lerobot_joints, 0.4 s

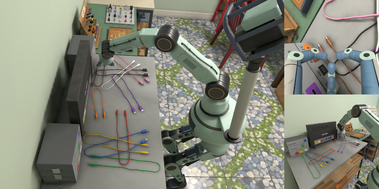R joints 20 39 74 -35 45 -97, 572 -332 54, 10 -52 -85, -16 83 -53, 22, tips 0 -19 132, 17 9 133, -17 9 133. Torso joints 171. Base. Camera 481 931 1123, -9 -68 -73, -100 4 9
{"j1.pos": 19.7, "j2.pos": 39.5, "j3.pos": 74.2, "j4.pos": -35.0, "j5.pos": 44.6, "j6.pos": -96.6, "grip.pos": 16, "thumb_x.pos": 0.0, "thumb_y.pos": -19.1, "thumb_z.pos": 132.2, "index_x.pos": 16.6, "index_y.pos": 9.5, "index_z.pos": 132.8, "middle_x.pos": -16.6, "middle_y.pos": 9.5, "middle_z.pos": 132.8, "t1.pos": 170.9, "forward.pos": 0.0, "left.pos": 0.0, "turn_left.pos": 0.0}

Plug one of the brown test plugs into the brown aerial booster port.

{"j1.pos": 21.2, "j2.pos": 42.7, "j3.pos": 72.0, "j4.pos": -35.0, "j5.pos": 43.0, "j6.pos": -97.4, "grip.pos": 15, "thumb_x.pos": 0.0, "thumb_y.pos": -19.6, "thumb_z.pos": 132.3, "index_x.pos": 16.2, "index_y.pos": 9.9, "index_z.pos": 132.1, "middle_x.pos": -16.2, "middle_y.pos": 9.9, "middle_z.pos": 132.1, "t1.pos": 170.8, "forward.pos": 0.0, "left.pos": -0.1, "turn_left.pos": 0.0}
